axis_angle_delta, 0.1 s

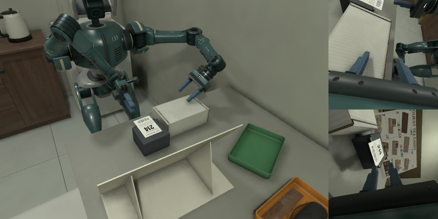R 481 -12 114, 97 3 -23, 23 1 97, 26. L 495 255 101, -10 -77 -63, -99 -1 16, 66. Base. Camera 1196 -251 681, -69 38 -62, 49 87 0

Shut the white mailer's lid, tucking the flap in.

right position: 0.0 0.0 0.0; rotation: 0.94 0.26 -0.22 0.2
left position: 0.6 0.7 3.4; rotation: 0.71 -0.38 0.59 0.8; gripper: 5.5
base: 0.0 0.0 0.0
